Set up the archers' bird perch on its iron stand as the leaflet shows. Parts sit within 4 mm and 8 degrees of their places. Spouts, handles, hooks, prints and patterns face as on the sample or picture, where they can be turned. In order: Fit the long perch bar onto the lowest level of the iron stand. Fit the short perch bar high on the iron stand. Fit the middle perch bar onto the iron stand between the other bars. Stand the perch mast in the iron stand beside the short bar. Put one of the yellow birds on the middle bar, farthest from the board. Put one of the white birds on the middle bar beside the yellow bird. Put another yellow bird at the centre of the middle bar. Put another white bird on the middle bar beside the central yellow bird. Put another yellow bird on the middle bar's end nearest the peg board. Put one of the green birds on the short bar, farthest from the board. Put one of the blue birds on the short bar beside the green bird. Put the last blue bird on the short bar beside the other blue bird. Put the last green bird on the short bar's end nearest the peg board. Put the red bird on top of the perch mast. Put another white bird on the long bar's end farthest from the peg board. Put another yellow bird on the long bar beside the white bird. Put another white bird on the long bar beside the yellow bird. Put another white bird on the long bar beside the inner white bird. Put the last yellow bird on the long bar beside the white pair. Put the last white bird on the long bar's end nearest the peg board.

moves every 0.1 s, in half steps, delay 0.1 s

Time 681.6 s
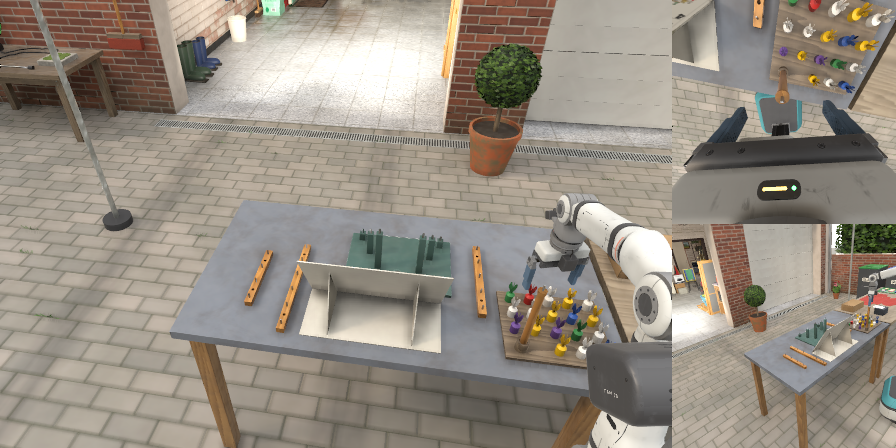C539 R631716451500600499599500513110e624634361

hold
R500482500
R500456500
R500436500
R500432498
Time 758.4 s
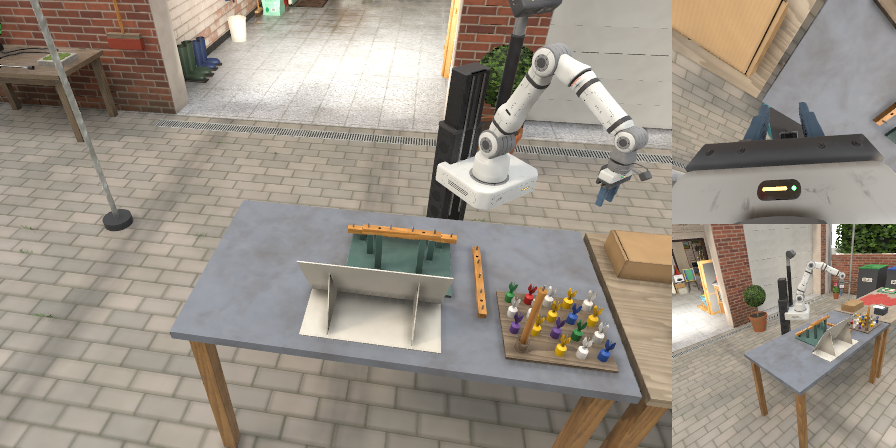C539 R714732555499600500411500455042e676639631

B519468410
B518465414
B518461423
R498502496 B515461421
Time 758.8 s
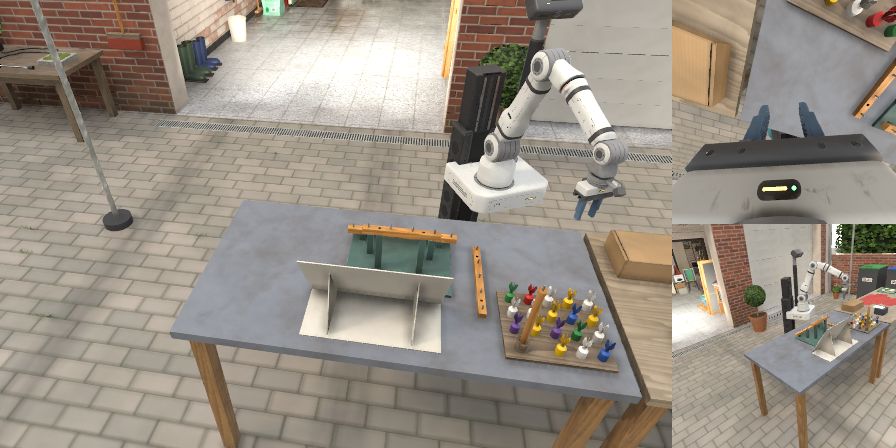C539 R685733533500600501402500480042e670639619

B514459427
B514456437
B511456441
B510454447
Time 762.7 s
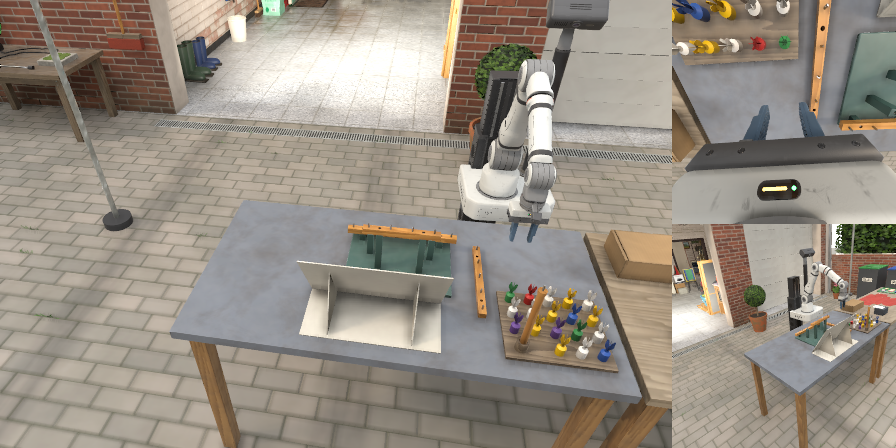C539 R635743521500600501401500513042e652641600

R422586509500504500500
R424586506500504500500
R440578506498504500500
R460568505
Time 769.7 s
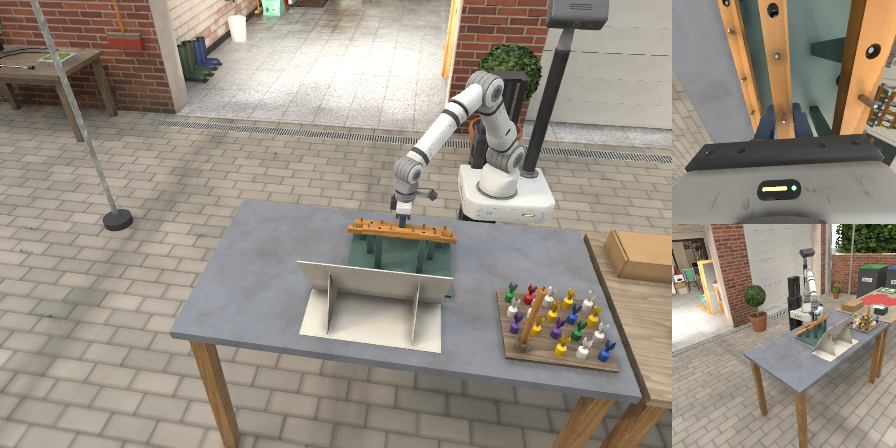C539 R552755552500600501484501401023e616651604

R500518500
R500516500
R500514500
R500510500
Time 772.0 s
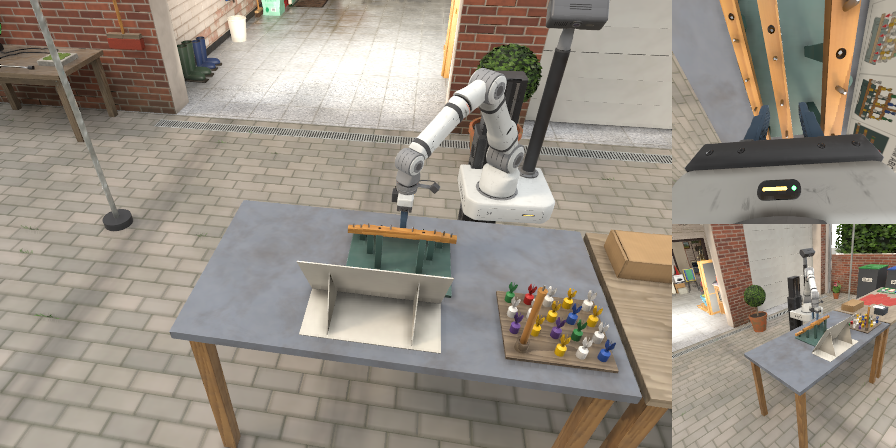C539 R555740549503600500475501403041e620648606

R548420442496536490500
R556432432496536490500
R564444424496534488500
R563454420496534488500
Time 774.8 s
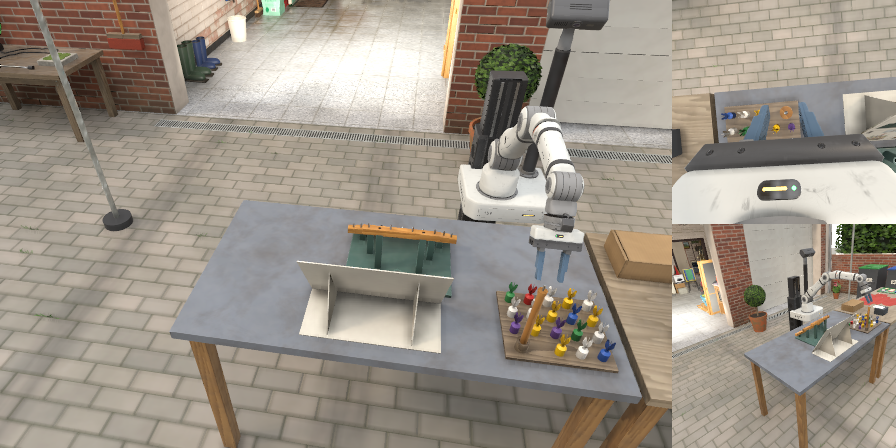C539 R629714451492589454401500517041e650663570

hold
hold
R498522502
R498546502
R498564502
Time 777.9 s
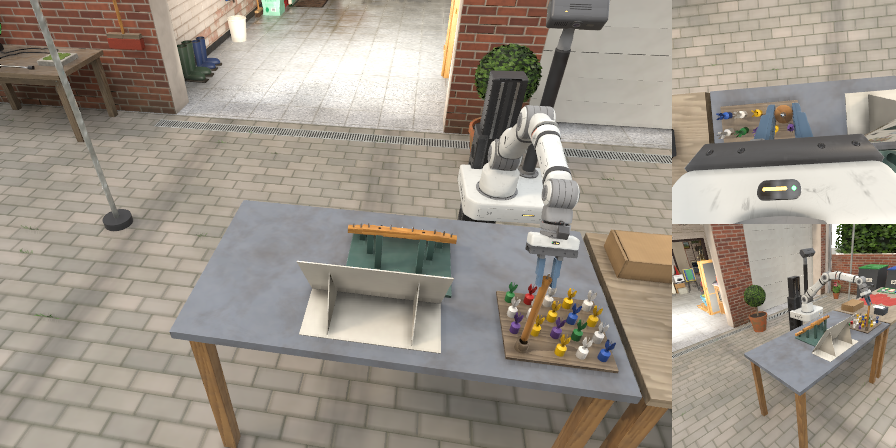C539 R629710451492589455401500517023e649663570

R463398529
R443416544
R426440558
R414462567
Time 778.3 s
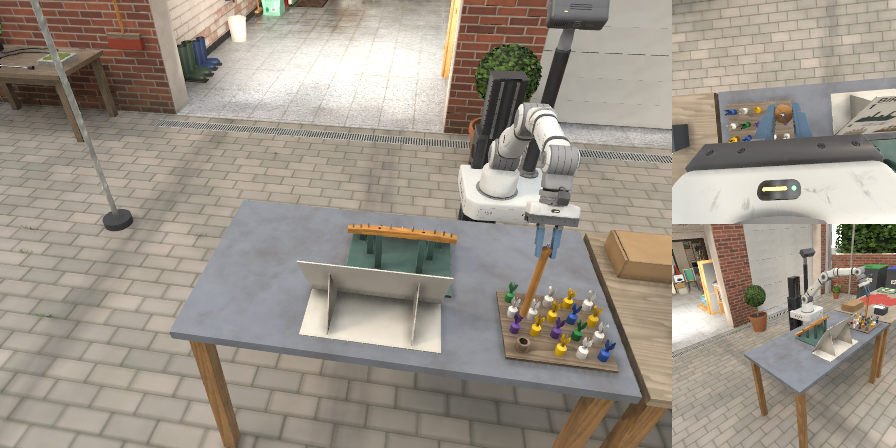C539 R620694458492589454401500517023e645659575

R410484571
R406498571
R408506571
R408510573
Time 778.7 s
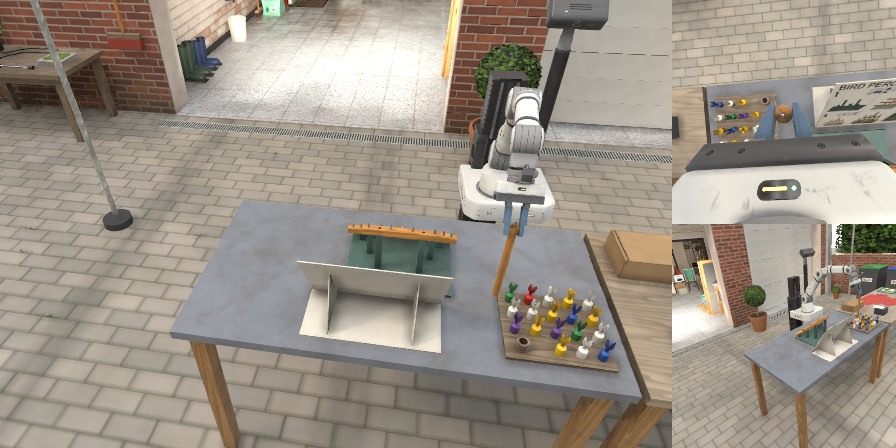C539 R603691472492589454401500516023e639651587

R408510573
R408510573
R408510571
R408512571
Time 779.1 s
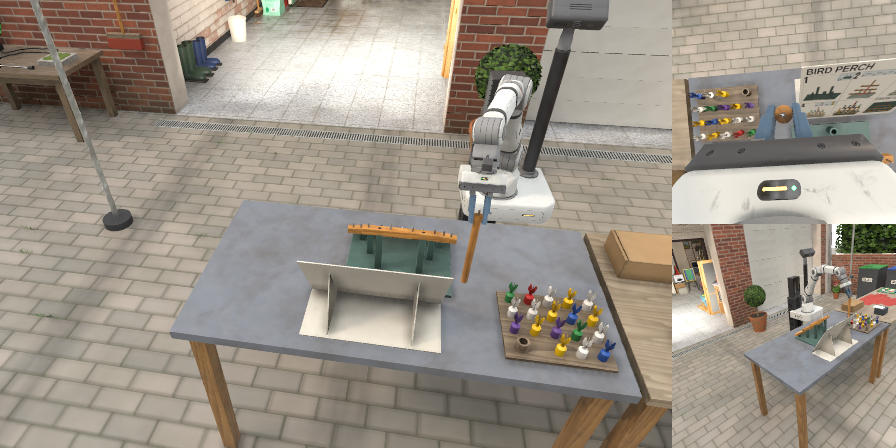C539 R582694488492589454401500516023e634648596

R408510571
R408510571
R408512571
R408518571
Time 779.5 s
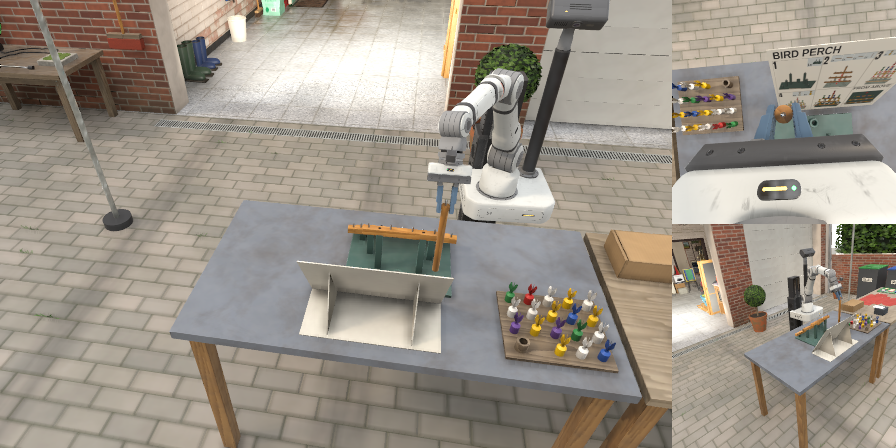C539 R566695501492588454401500516023e628647602

R412530569
R420544563
R438556548
R463560529
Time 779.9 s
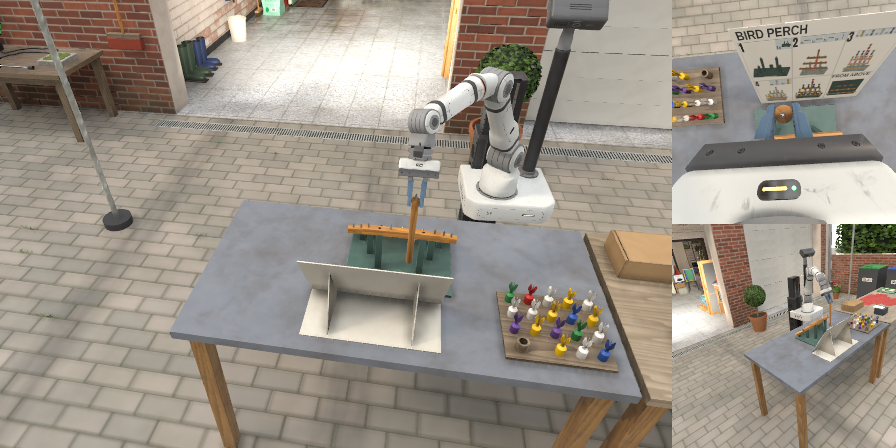C539 R548704515493588454401500516023e622648605

R486550512
R498534502
R500516500
hold
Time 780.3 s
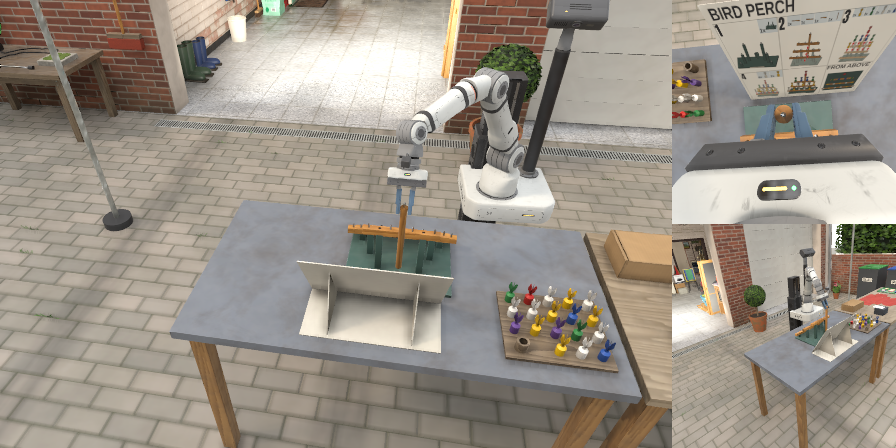C539 R546711517492589454401500517023e620648605

hold
hold
hold
R500488500
R500478500
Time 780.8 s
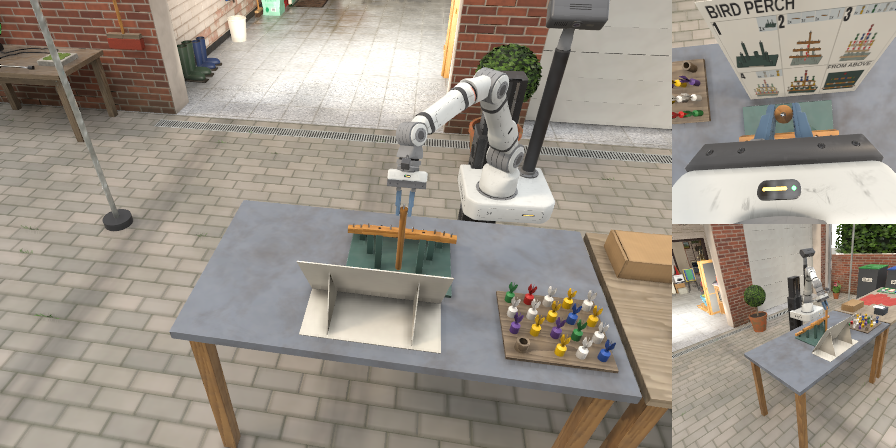C539 R546710517492589454401500517023e620648605

R502488502
R502508502
R500516500
R500512500
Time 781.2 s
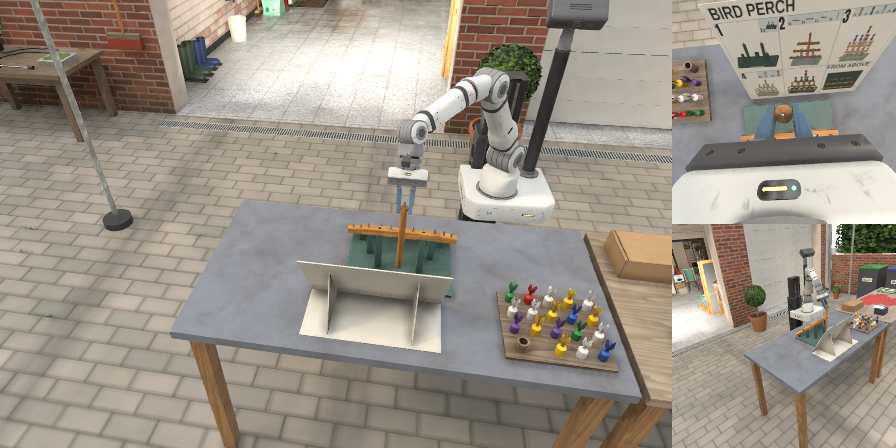C539 R546711517492589454401500517023e621648605

hold
hold
hold
R500486502
R500478504
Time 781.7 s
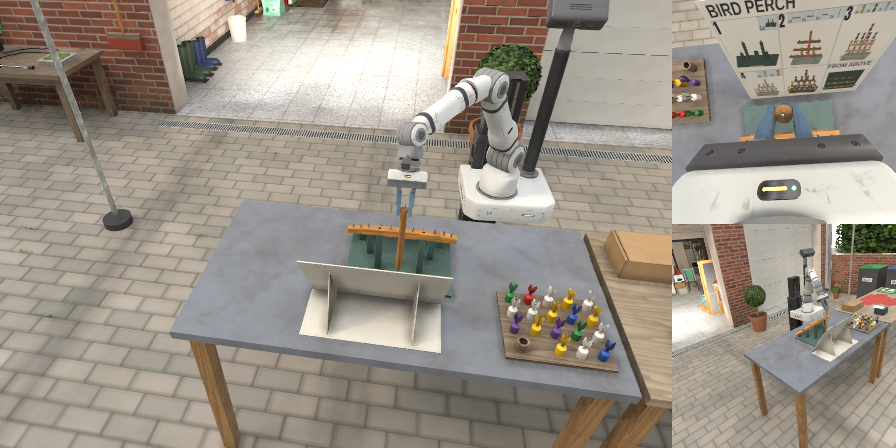C539 R547712517492589454401500517023e621648606

R502488504
R502508502
R500516500
R500510502
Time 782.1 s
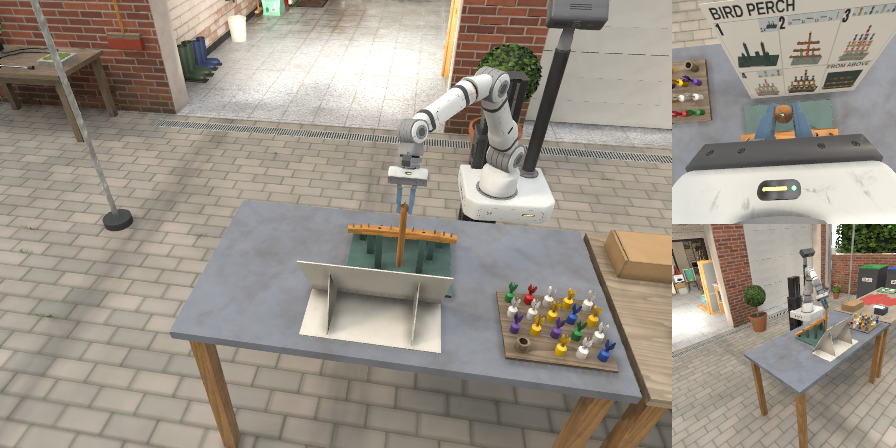C539 R547711517492589454401500517023e621648606

R500504502
hold
hold
R500488500
R500478500
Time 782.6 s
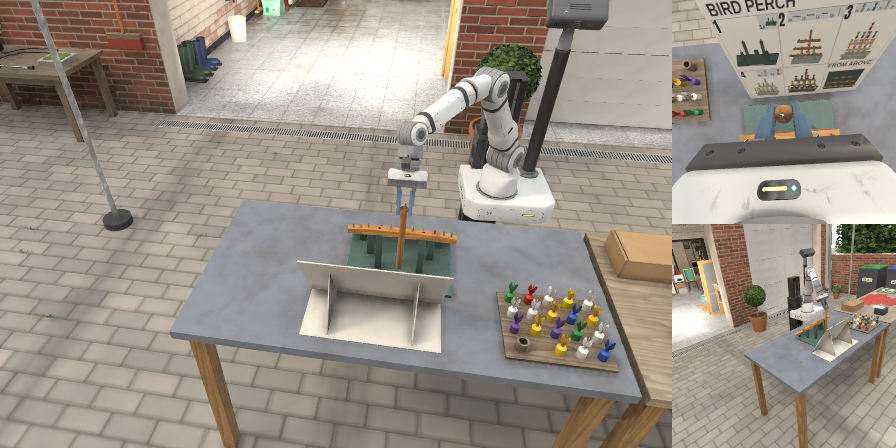C539 R547712518492589454401500517023e621648606

R498488500500500502500
R498506498
R500516498
R500510500
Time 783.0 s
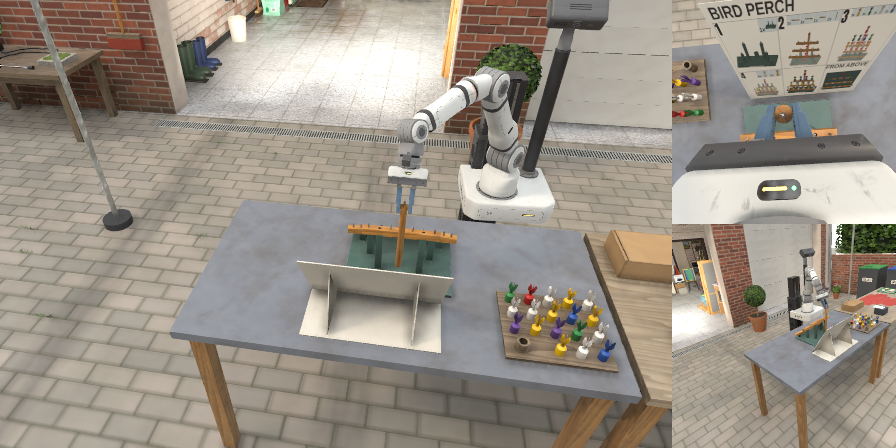C539 R546711517492589454401499517023e621648606

R500504502
hold
hold
hold
R500488498
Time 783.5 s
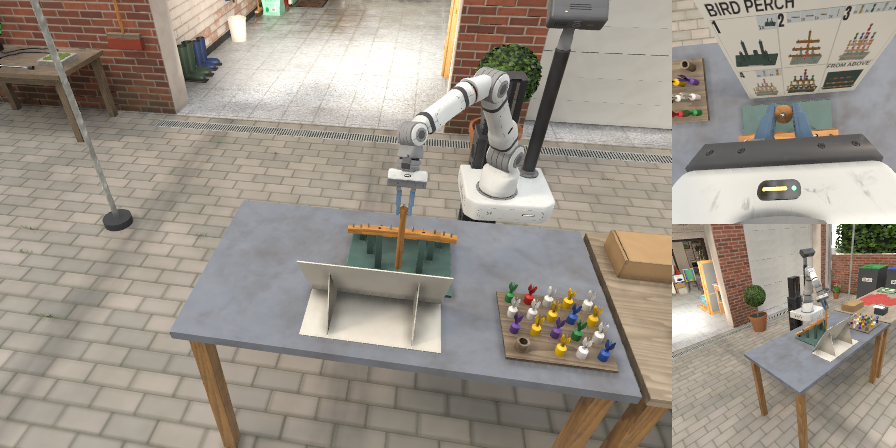C539 R546712517492589454401499517023e621648606

R500480498
R502488498
R502506500
R500514500
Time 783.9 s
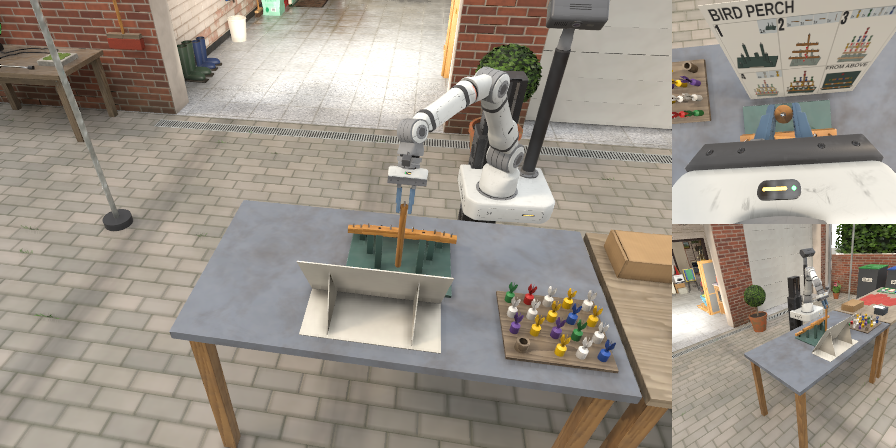C539 R546710517492589454401499517023e621648606

R500512500
hold
hold
R500500500
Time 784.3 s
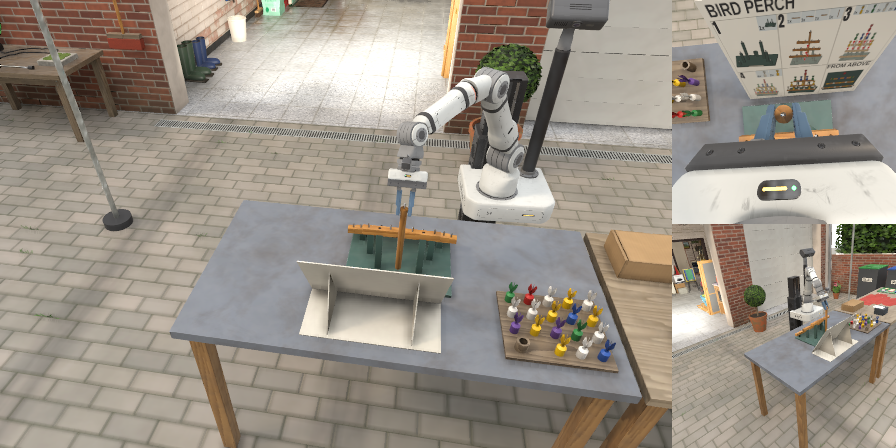C539 R546712517492589454401499517023e621648606

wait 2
R500502498
R498508496500502498500
R498516496
R500524500
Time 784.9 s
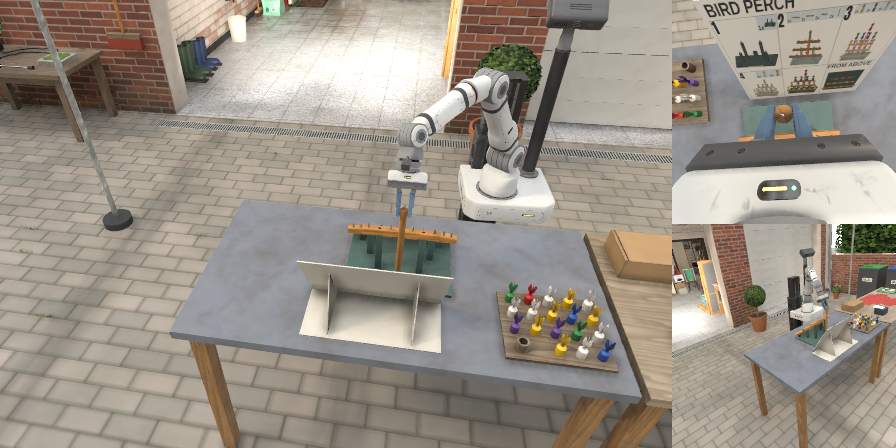C539 R546714516492589454402500518023e620649605

R502528502
R502530502
R500536500
R500542500
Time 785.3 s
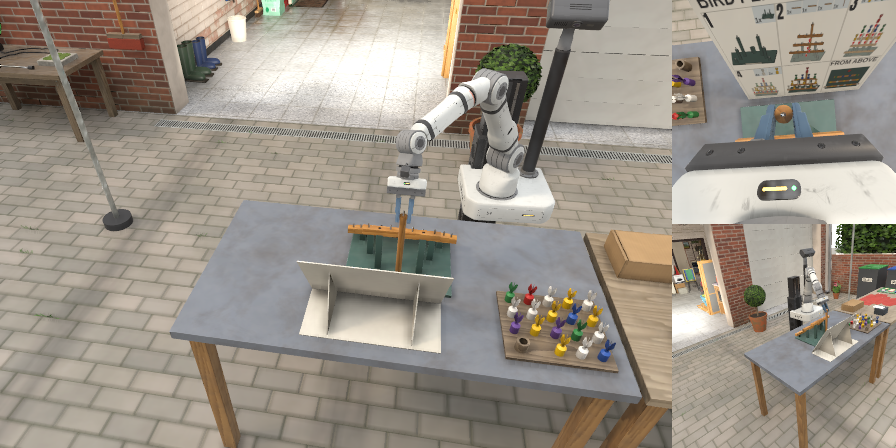C539 R546721517492589454402500518023e620649604

R500542500
R500536500
R500528502
R500518500
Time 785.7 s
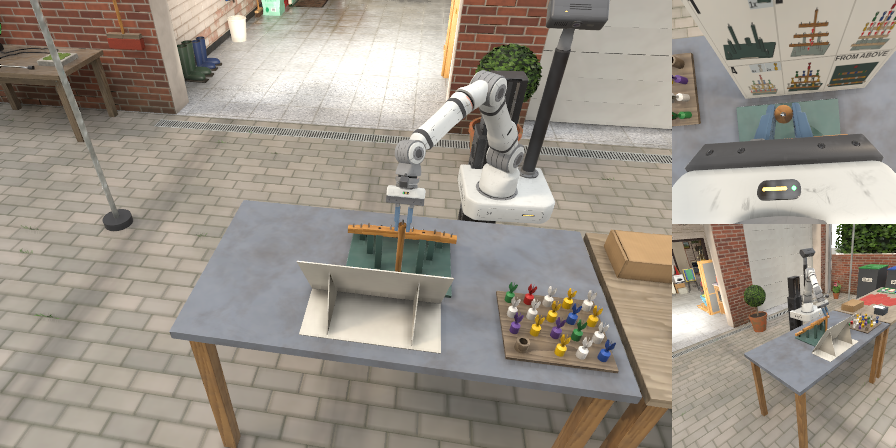C539 R546727517492589454402500518023e619650603

hold
R500502500
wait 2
R500500502500500500519
hold
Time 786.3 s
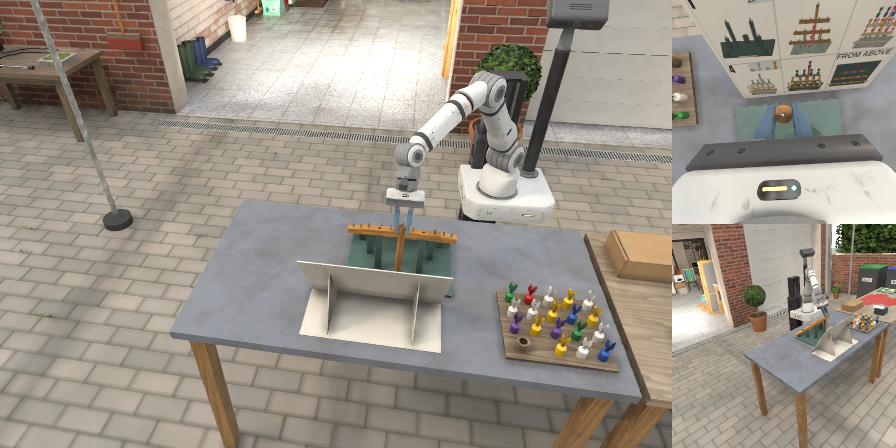C539 R546728517492589454402500518023e618650603

hold
hold
hold
hold
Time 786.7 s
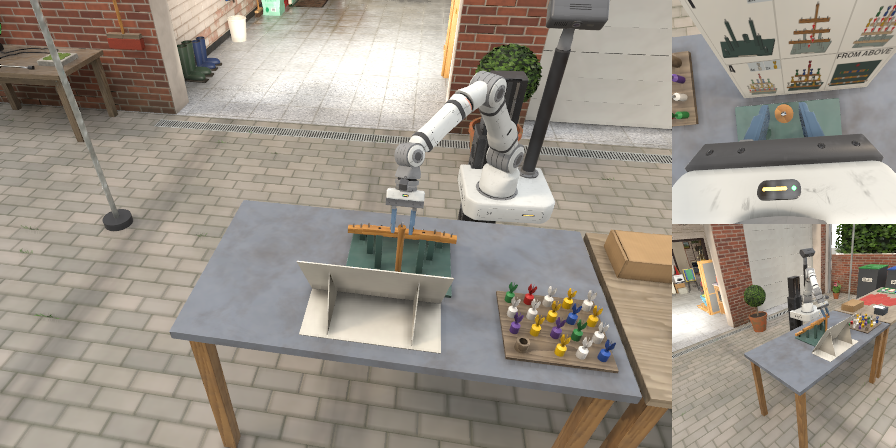C539 R546728517492589454402500518042e618650603

R500498498
R500496498
R502484500
R502466500
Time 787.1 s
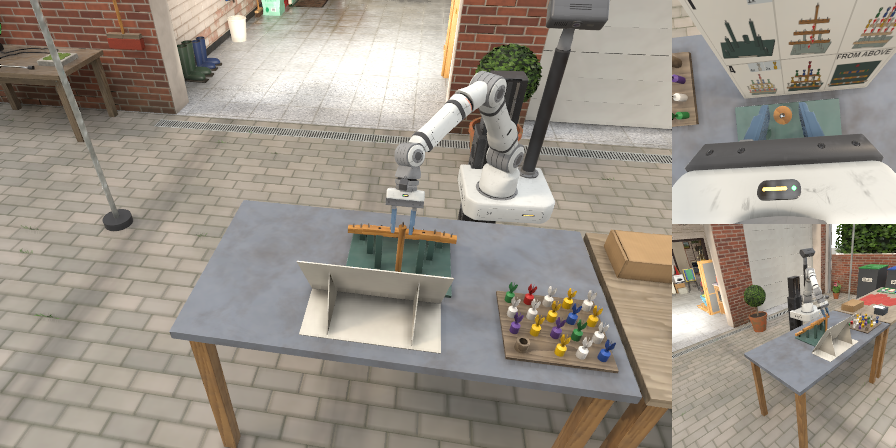C539 R546727516492589454402500518042e618650603

R508440498502500500500
R518418489504500500500
R541422479508500500500
R571452464510500498500
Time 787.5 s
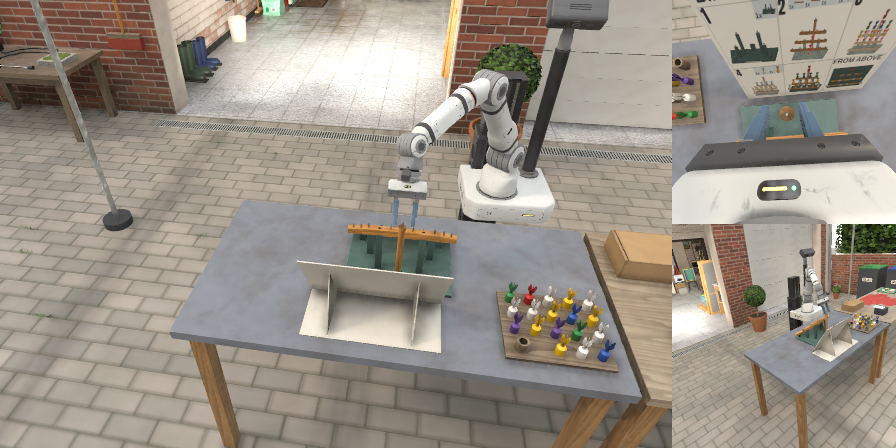C539 R549715515492589456402500517042e622648604

R593494453512500498500
R598520449512498498500
R596532451512498498500
R595540453514500498500
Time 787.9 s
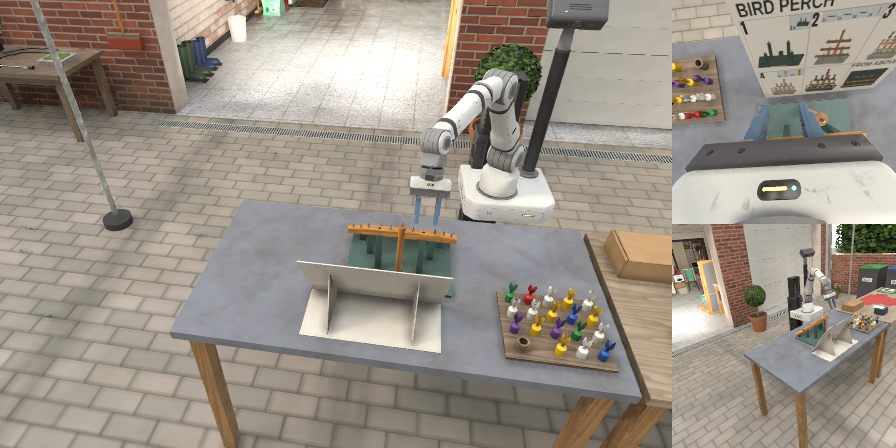C539 R566714506493593463401500517042e629647599

R595544453514500498500
R595546453512500498500
R593546453512498498500
R591548453512500498500
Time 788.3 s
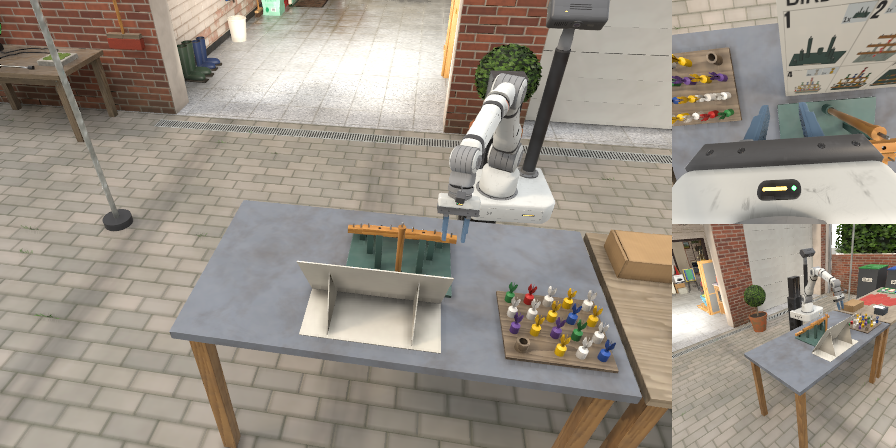C539 R585723496495596472401500517042e634650592

R593546453512500498500
R593546455512500498500
R593546455514498496500
R593546453514498498500
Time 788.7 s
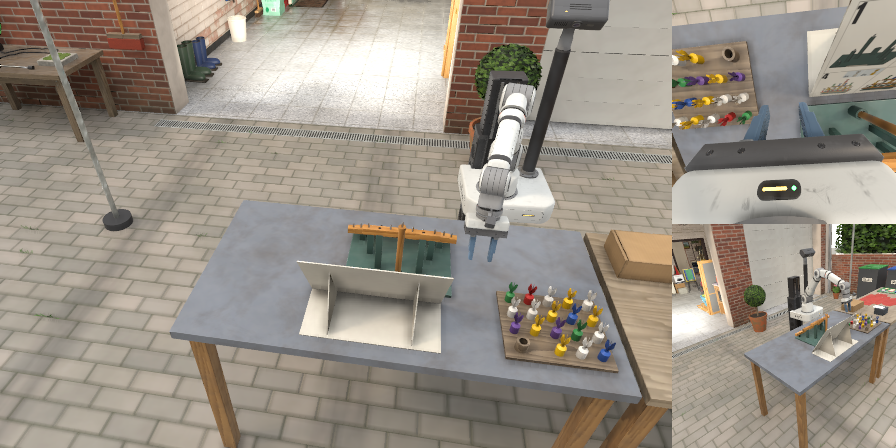C539 R604732487496598481401499517042e639655582

R593546453512500498500
R595546453512500498500
R593546455512500498500
R591548453512498498500
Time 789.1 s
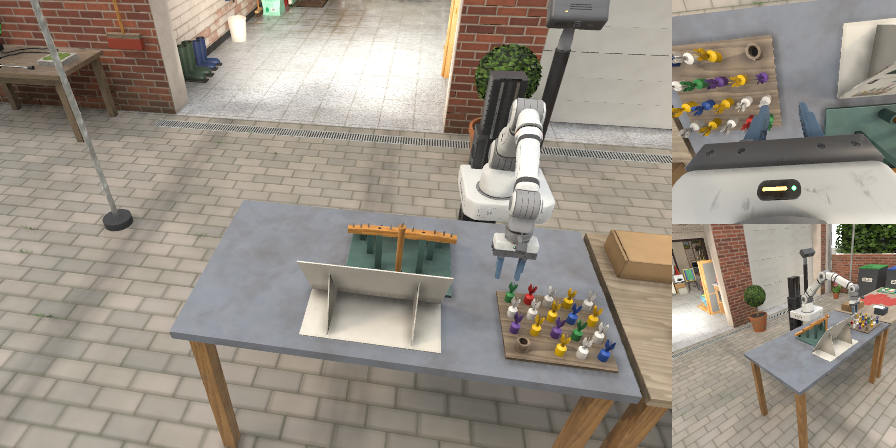C539 R622742477498599490401500516042e646664570

R589550455512498498500
R585556457512500498500
R569560466510500498500
R545560479508500498500
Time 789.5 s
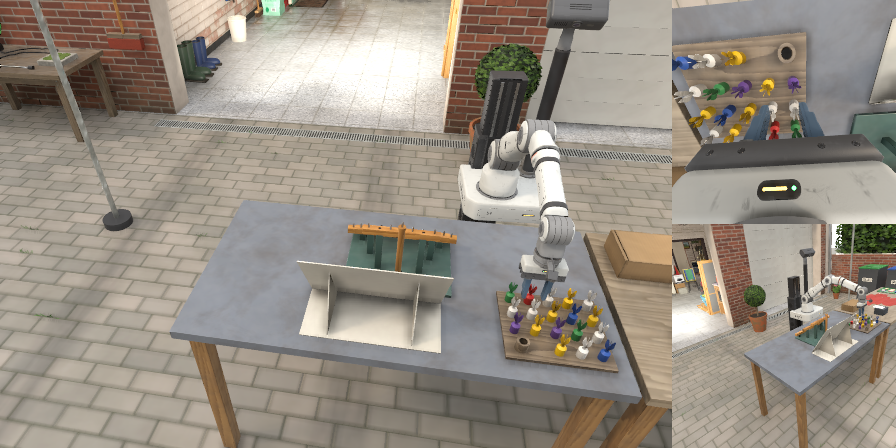C539 R639752468499600498401499516042e652676559

R520548491
R506532496
R502514500
hold
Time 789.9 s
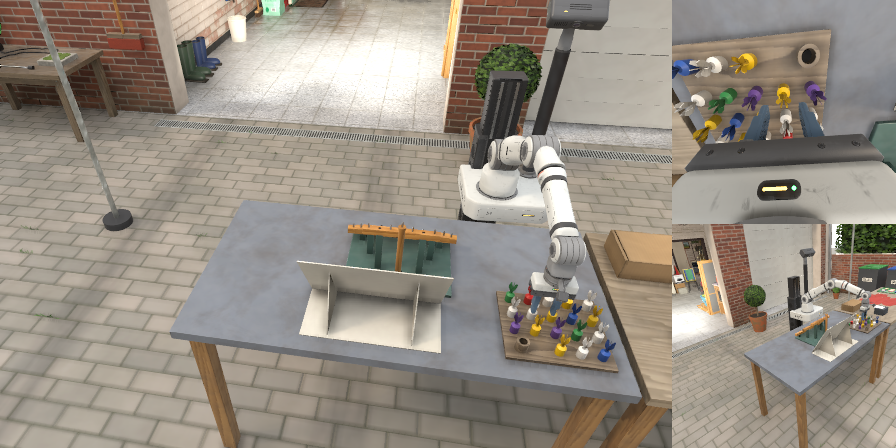C539 R644761466500600501401500516042e653681556

hold
hold
hold
R498528500
R498558500
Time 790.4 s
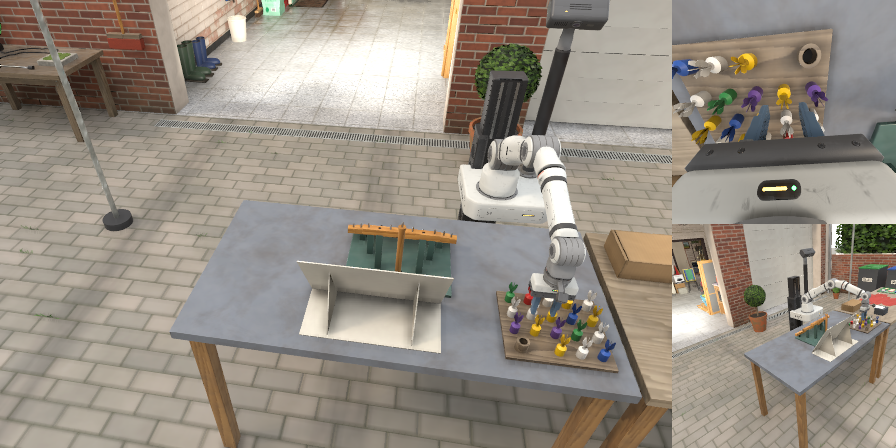C539 R644761466500600501401500516042e653681556

R500584500
R500586500
R500572502
R500552500
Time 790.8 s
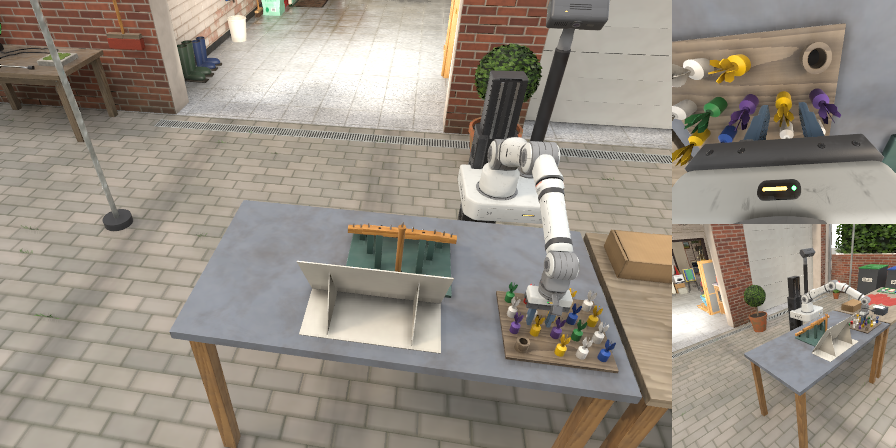C539 R643779466500600501401500516042e653687553

R500524500
R500508500
hold
hold
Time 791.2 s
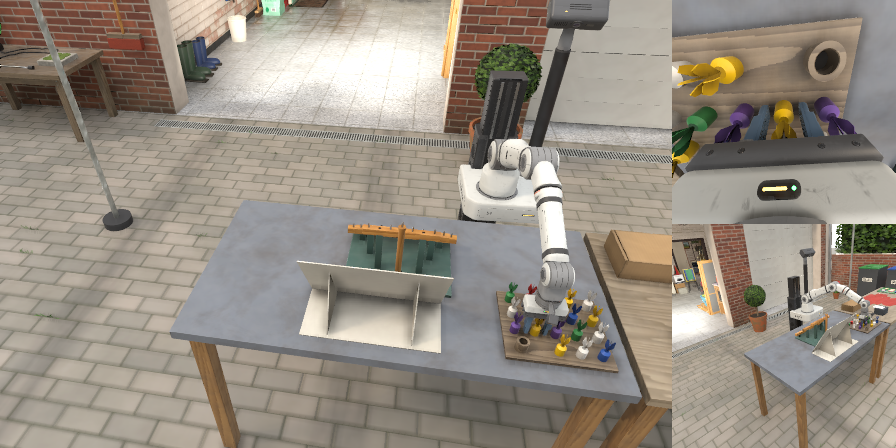C539 R643782466500600501401500516042e653688552

hold
R500500500500500500478
hold
hold
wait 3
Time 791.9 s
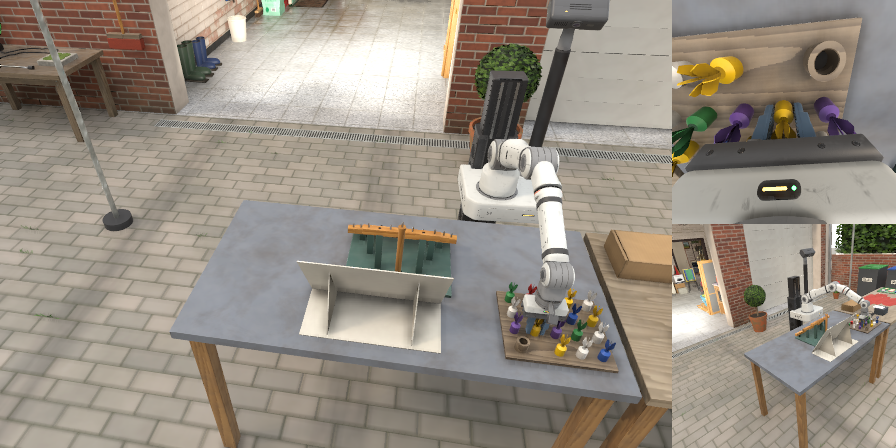C539 R643782466500600501401500516025e652688552

hold
R500498502500500500492
hold
R500494500
R500488500
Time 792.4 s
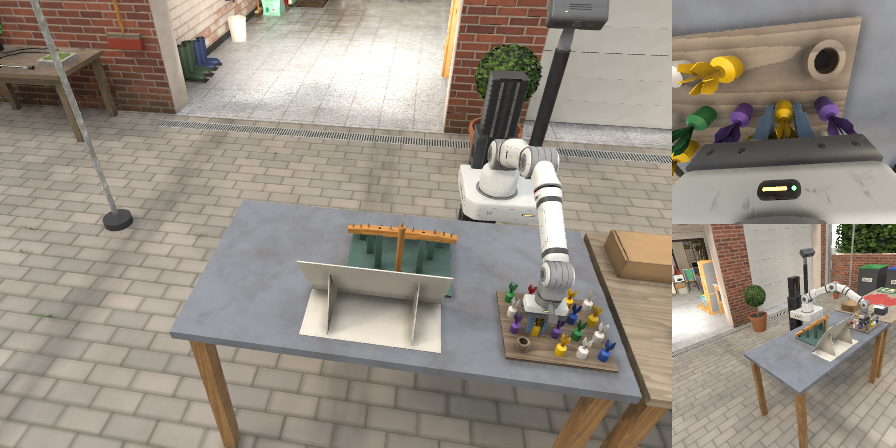C539 R643782466500600501401500516025e653688552

R500466500
R498444500
R496414502
R488398508
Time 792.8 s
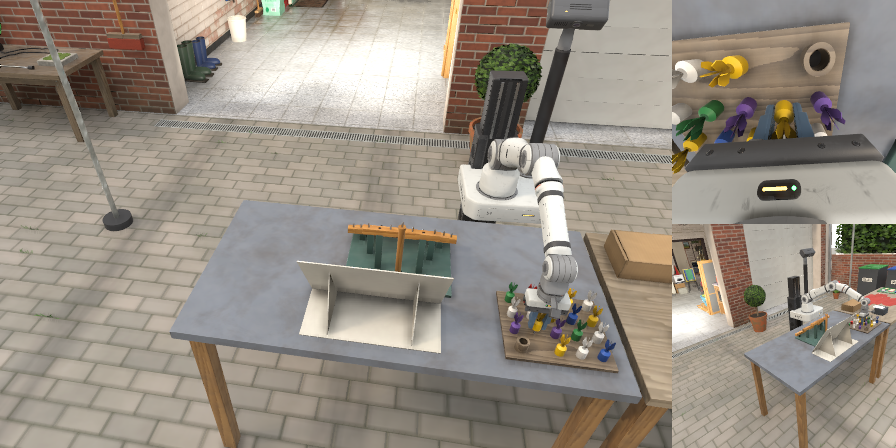C539 R643772466500600501401500516025e653684554

R465398527
R439414544
R420436557
R412452563
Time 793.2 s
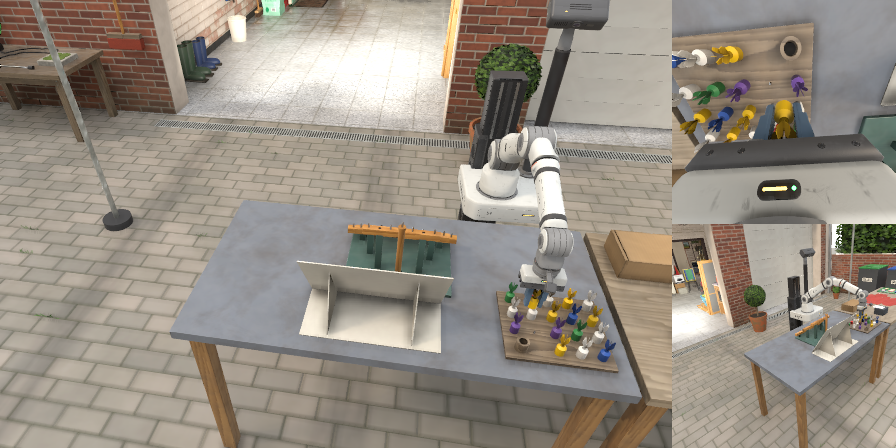C539 R633754474500600501401500516025e648672563

R408464567
R406468569
R406468567
R406470567
